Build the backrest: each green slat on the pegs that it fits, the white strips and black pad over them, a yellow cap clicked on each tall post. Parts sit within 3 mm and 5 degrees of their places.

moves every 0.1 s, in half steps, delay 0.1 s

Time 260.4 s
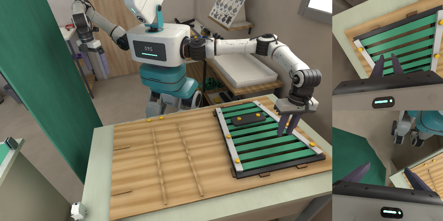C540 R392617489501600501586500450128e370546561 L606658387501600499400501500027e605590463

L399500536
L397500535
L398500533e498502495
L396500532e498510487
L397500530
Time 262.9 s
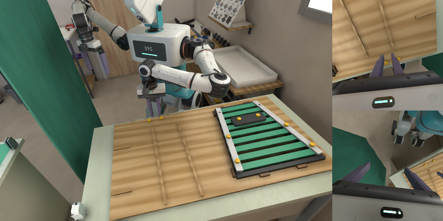C540 R392617489500600501586500450128e370546561 L467657433501600500400501499027e536603407

L456500522e451502503
L479500509501500503500
hold
hold
hold
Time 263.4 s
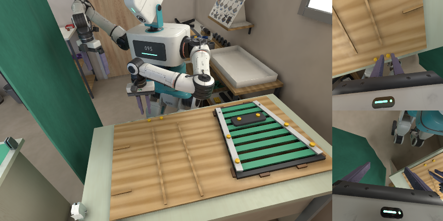C540 R392617489501600501586500450128e370546561 L457657438500600500400500499027e524603407

B497500503
B488500516
B476499532
R504498502 L504498502 B468499542
B470499539
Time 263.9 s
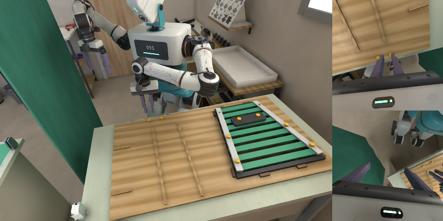C540 R396617489501600501589500454128e370546560 L463657441500600500400500495027e533603414

B481500524
hold
L496502498
hold
hold
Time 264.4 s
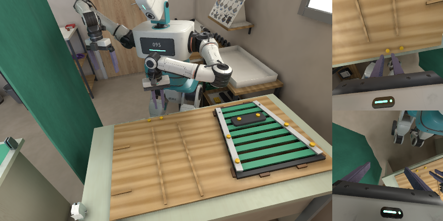C540 R404617490500600501592500461128e372546558 L474657447499600500401499487027e545603426

hold
hold
hold
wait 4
L500516500
L501532498
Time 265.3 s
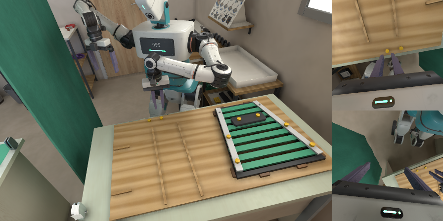C540 R404617490501600501592500461128e372546558 L474657447500600500401499487027e545603425

L503540499
L503542499
L500546500
L501544498
L501540498
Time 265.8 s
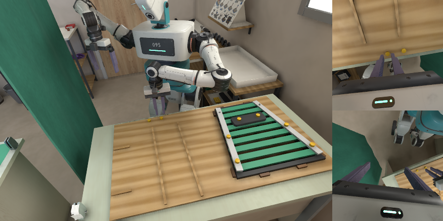C540 R404617490501600501592500461128e372546558 L474669447500600500401500487027e546609426

L501534498
L500528500
L500522500
L500514500
hold
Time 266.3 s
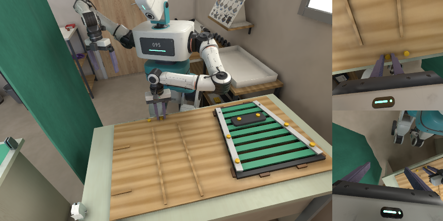C540 R404617490501600501592500461128e372546558 L475677447500600500401500487027e547613427

hold
L500498500500500500473
hold
hold
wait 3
L500476500
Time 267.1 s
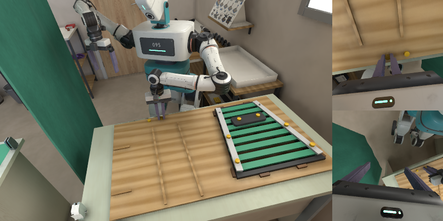C540 R404617490501600501592500461128e372546558 L475677447500600500401500487018e547613427

L502448501
L511422497
L528414490
L561440481
L591476470
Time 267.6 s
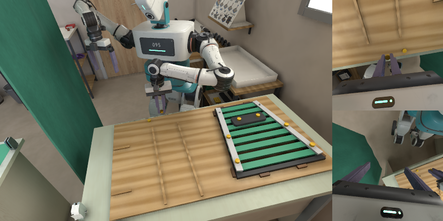C540 R403617490501600501592500461128e372546558 L477662446499600500401499487018e550606426

L605494466
L607500467
L607502467
L606502469
L607502471
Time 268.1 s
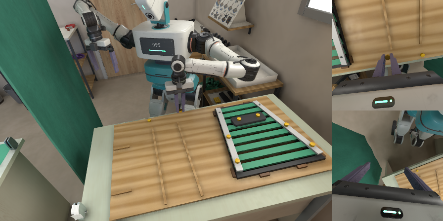C540 R403617490501600501592500461128e372546558 L505659437499600500401499487018e580603435

L607500474
L608500477
L611500481
L610500490
L610500498
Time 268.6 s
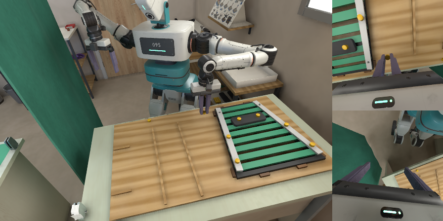C540 R404617490501600501592500461128e372546558 L534659431499600500401499487018e605599457

L610500507
L610500516e541476609
L607500524
L607500529
L607502533
